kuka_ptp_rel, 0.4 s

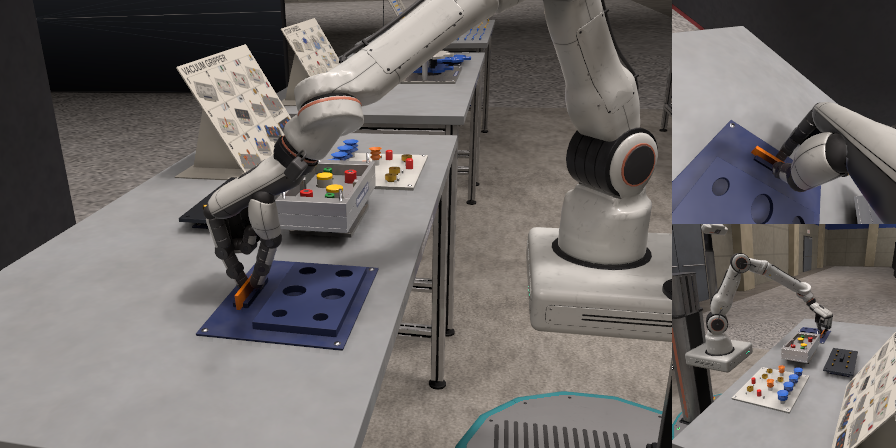R joints -38 19 100 -50 43 55, 611 346 26, 0 0 -100, 100 -2 0, 0, tips 21 54 176, 23 76 178, 9 62 100, -14 57 89, -30 56 81. Torso joints 374. Base. Camera 251 1203 468, 23 -90 -37, -97 -23 -4

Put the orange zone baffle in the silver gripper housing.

PTP_REL {A1 0.35, A2 -3.63, A3 -2.43, A4 0.75, A5 7.89, A6 -4.19}
GRIP(0.3)
SET_middle({middle_x 0.0, middle_y -0.1, middle_z -3.7})
SET_ring({ring_x 0.1, ring_y 0.9, ring_z -3.8})
SET_little({little_x 0.0, little_y 1.0, little_z -2.9})
